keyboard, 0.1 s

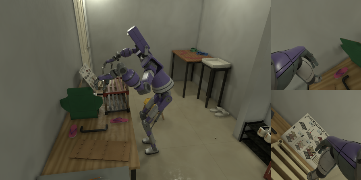R -376 719 2200, -26 96 11, -95 -23 -21, 71, tips 14 4 124, 21 90 125, 4 90 125, -13 90 121. L -265 533 1148, -34 94 -4, 93 34 12, 30, tips 15 -24 124, 21 -69 125, 4 -70 125, -13 -70 121. Base. Camera 955, -1 43 90, 100 1 0

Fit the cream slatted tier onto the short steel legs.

R> f17 s1 k4 e1 l2
